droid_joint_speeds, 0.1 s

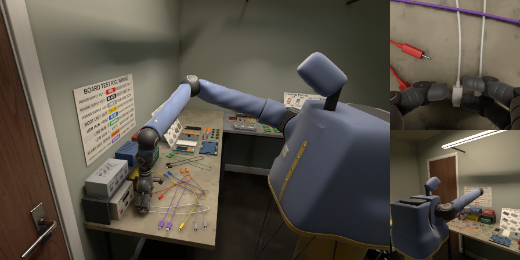R joints 106 16 -117 96 -66 12 81, 779 3 11, 0 0 -100, 4 100 0, 18, tips 0 -21 159, 15 20 160, -15 19 160. Torso joints 637. Base. Camera 531 771 739, 4 -92 -38, -100 -6 5

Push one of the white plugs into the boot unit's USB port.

[0.05, 0.08, -0.06, 0.06, 0.04, 0.01, -0.03, 0.88, 0.000, 0.000, 0.000, 0.000, 0.000, 0.000, 0.000, 0.000, 0.000, -0.008, 0.000, 0.000, 0.00]
